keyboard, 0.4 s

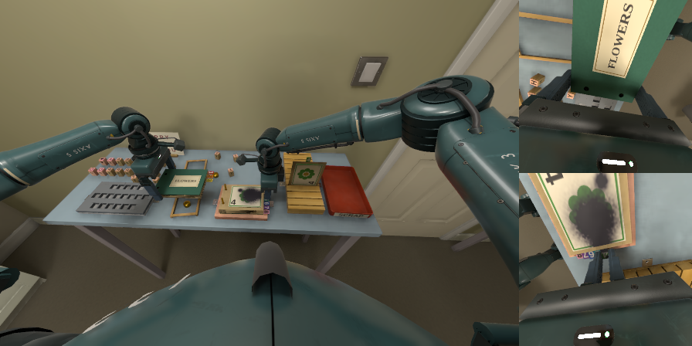R 28 472 360, 0 100 -1, 2 1 100, 13. L -300 418 364, 0 100 -1, -2 -1 -100, 107. Base. Head 3 46. Camera 1371, 0 72 70, 100 0 0

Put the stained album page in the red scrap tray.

R> r5 j1 x4 L> x14
